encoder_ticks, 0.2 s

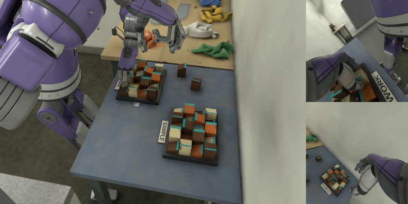R joints 152 86 -97 132 -87 93 -134, 335 -300 410, 1 0 -100, 100 0 1, 51, tips 15 14 124, 24 80 126, 6 80 125, -10 40 66. L joints 74 44 -97 131 -113 48 163, 221 1 64, 0 -1 -100, 24 97 -1, 33, tips 15 -22 124, 24 -70 125, 6 -70 125, -10 -43 56. Torso joints 514. Base. Camera 298 -804 730, 3 70 -71, 100 -5 -1
3774,3025,946,3548,1062,3101,523,51,15,14,124,24,80,126,6,80,125,-10,40,66,2894,2543,950,3543,763,2600,3897,33,15,-22,124,24,-70,125,6,-70,125,-10,-43,56,514,0,0,2048

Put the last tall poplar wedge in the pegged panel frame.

3774,3025,946,3548,1062,3101,523,51,15,14,124,24,80,126,6,80,125,-10,40,66,2885,2542,947,3534,757,2595,3891,18,17,-44,118,22,-58,122,6,-60,122,-10,-42,56,514,0,0,2048
